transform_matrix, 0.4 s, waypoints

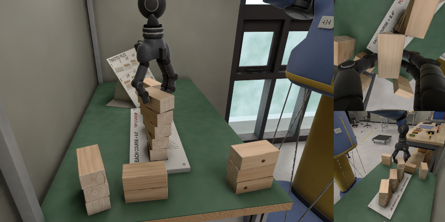R 793 -82 240, -1 -1 -100, -92 -39 1, 55, tips 0 -38 177, 15 39 178, -15 39 178. Base. Camera 961 539 486, -29 -86 -43, -95 32 0
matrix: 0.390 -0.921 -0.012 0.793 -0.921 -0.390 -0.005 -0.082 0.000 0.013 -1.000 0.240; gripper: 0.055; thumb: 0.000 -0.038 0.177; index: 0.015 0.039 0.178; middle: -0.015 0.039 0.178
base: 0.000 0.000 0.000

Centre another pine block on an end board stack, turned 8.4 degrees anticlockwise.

matrix: 0.389 -0.921 -0.010 0.793 -0.921 -0.389 -0.005 -0.082 0.001 0.012 -1.000 0.237; gripper: 0.040; thumb: 0.000 -0.027 0.174; index: 0.015 0.029 0.177; middle: -0.015 0.029 0.177
